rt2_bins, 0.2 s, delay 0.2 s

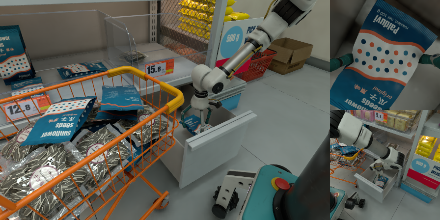R 450 -333 200, -3 -6 -100, 32 95 -7, 112, tips 0 -63 199, 54 32 200, -53 31 199. Base. Camera 175 374 835, 45 -68 -58, -82 -58 5

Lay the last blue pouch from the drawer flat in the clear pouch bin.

0 127 136 162 132 130 150 112 128 127 128 129 129 128 126 129 128 128 128 128
